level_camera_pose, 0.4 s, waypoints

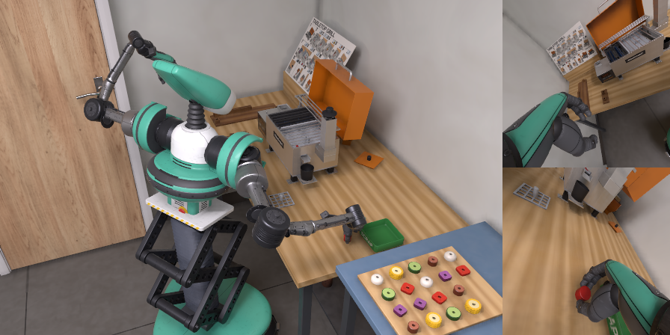R 309 1248 1291, 0 100 1, 20 -1 98, 24, tips 15 26 124, 23 65 125, 6 66 125, -10 40 66, -22 39 60. L -381 863 1867, 0 100 0, -83 0 -56, 35, tips 15 -22 124, 24 -72 126, 6 -72 125, -10 -41 66, -22 -39 60. Base. Camera 1265, -2 58 81, 100 4 0
R577812573500600501520499598024t500500500i500500500m500500500r500500500l500500500 L405716717500600500417500444035t500500500i500500500m500500500r500500500l500500500 B500500500

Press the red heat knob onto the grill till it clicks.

R577808573500600501519499598004t503530490i499488496m499485494r500500496l501500497 Lt499501500r500500498
